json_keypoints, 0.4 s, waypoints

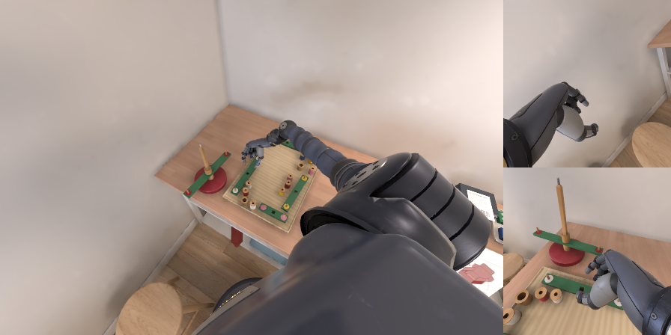R 511 -378 97, -16 49 -85, 95 31 0, 26, tips 15 18 124, 15 75 125, 6 44 75, -10 40 66, -21 40 59. L 341 405 257, 26 0 -97, -97 0 -26, 26, tips 15 -18 124, 15 -75 126, 7 -44 74, -10 -40 66, -22 -39 60. Base. Head -40 54. Camera 106 -47 781, 45 -38 -81, -64 -77 0
{"right": {"points": [530.6, -437.6, 199.8, 489.5, -385.5, 97.2, 533.3, -371.1, 97.4], "thumb": [15.4, 18.4, 124.0], "index": [15.4, 75.0, 125.3], "middle": [6.5, 43.9, 74.5], "ring": [-10.2, 40.2, 66.1], "little": [-21.3, 39.5, 59.1]}, "left": {"points": [309.5, 405.3, 372.5, 318.5, 404.7, 250.7, 363.2, 404.7, 262.8], "thumb": [15.1, -18.4, 124.4], "index": [14.6, -75.5, 125.6], "middle": [6.5, -43.8, 74.3], "ring": [-10.0, -39.9, 65.8], "little": [-21.7, -38.9, 59.8]}, "base": [0.0, 0.0, 0.000], "head": [-0.698, 0.942]}

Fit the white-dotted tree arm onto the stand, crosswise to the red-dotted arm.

{"right": {"points": [530.8, -435.6, 156.3, 487.3, -381.7, 55.7, 530.6, -366.2, 55.8], "thumb": [15.3, 18.1, 124.0], "index": [15.3, 75.5, 125.2], "middle": [5.7, 43.9, 74.4], "ring": [-10.3, 40.1, 66.2], "little": [-20.9, 39.6, 59.2]}, "left": {"points": [310.1, 405.7, 372.2, 319.1, 405.1, 250.4, 363.8, 405.1, 262.5], "thumb": [15.0, -18.5, 124.3], "index": [14.5, -75.2, 125.6], "middle": [6.5, -44.0, 73.8], "little": [-21.4, -38.8, 59.8]}, "base": [-0.1, 0.0, 0.000], "head": [-0.696, 0.941]}
